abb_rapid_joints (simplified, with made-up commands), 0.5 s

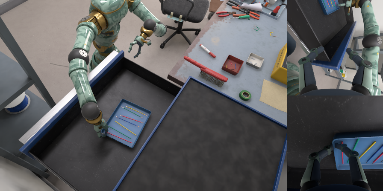R joints -52 121 30 36 -43 68 47, 459 -549 22, 28 0 -96, -12 99 -4, 0, tips 0 -5 95, 0 3 95. L joints 69 8 -50 117 -109 66 -22, 335 -165 124, 1 -91 -41, -38 -38 84, 41, tips 0 26 96, 0 -26 96. Torso joints 215. Camera 725 -750 848, -24 48 -84, 84 54 7
T_ROB_R: MoveAbsJ [-52.3,121.2,30.3,35.8,-43.4,68.2,47.4], v10, fine, tool0;
T_ROB_R: g_MoveTo 0.0;
T_ROB_R: Set_thumb [0.0,-4.6,94.9];
T_ROB_R: Set_index [0.0,2.8,95.5];
T_ROB_L: MoveAbsJ [69.5,8.0,-50.1,116.6,-109.0,66.5,-21.9], v10, fine, tool0;
T_ROB_L: g_MoveTo 41.2;
T_ROB_L: Set_thumb [0.0,26.4,96.1];
T_ROB_L: Set_index [0.0,-25.7,96.4];
Set_torso [214.9];

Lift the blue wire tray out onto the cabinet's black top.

T_ROB_R: MoveAbsJ [-39.3,120.5,23.3,50.7,-58.0,71.8,66.9], v150, fine, tool0;
T_ROB_R: Set_thumb [0.0,26.5,63.2];
T_ROB_R: Set_index [0.0,-33.1,42.5];
T_ROB_L: MoveAbsJ [80.1,0.5,-54.6,100.2,-109.9,70.9,-27.9], v150, fine, tool0;
T_ROB_L: g_MoveTo 41.6;
T_ROB_L: Set_thumb [0.0,26.6,96.1];
T_ROB_L: Set_index [0.0,-26.0,96.4];
Set_torso [216.0];
